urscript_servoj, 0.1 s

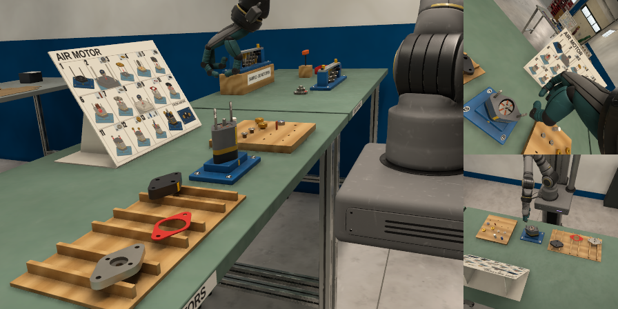R joints 105 33 108 121 -47 37 23, 461 -50 191, 1 0 -100, 100 3 1, 5, tips 15 26 90, 15 52 92, 5 37 62. Torso joints 562. Base. Camera 50 783 306, 41 -86 -29, -91 -42 -5
servoj([1.8342, 0.5691, 1.8775, 2.1174, -0.8189, 0.6451, 0.4062])
rq_move(238)
set_thumb([0.015, 0.026, 0.090])
set_index([0.015, 0.052, 0.092])
set_middle([0.005, 0.037, 0.062])
set_torso([0.562])
set_base([0.000, 0.000, 0.0000])

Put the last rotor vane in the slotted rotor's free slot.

servoj([1.7179, 0.5832, 1.6323, 1.9939, -0.6458, 0.6573, 0.1764])
rq_move(236)
